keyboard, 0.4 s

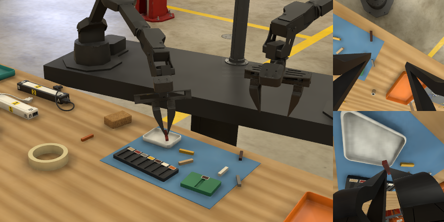R 16 608 1174, 12 90 -41, 99 -9 9, 7. L 273 501 1084, 2 100 -2, 92 -2 -38, 66. Camera 657, 1 43 91, 100 -3 0

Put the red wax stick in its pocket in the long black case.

R> a31 r1 s26 k1 e17 j1 x5
